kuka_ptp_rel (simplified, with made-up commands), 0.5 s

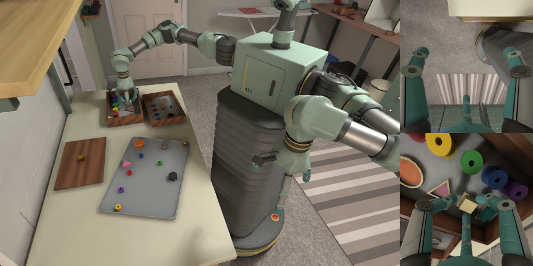R joints 84 91 -104 84 -111 83 -94, 322 -647 35, 1 0 -100, -46 -89 0, 42, tips 0 -28 147, 25 15 147, -25 15 146. L joints 102 60 -82 129 -118 124 -63, 363 268 240, 0 0 -100, 0 -100 0, 142, tips 0 82 147, 71 -41 147, -71 -41 147. Torso joints 391. Base. Camera 802 389 764, -53 -53 -66, -72 69 3

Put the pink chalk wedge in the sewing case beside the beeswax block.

R: PTP_REL {A1 1.25, A2 0.75, A3 2.08, A4 0.87, A5 -2.17, A6 4.15, A7 -1.29}
R: GRIP(48.3)
R: SET_thumb({thumb_x 0.0, thumb_y -1.8, thumb_z 0.1})
R: SET_index({index_x 1.6, index_y 1.0, index_z 0.1})
R: SET_middle({middle_x -1.9, middle_y 0.8, middle_z 0.2})
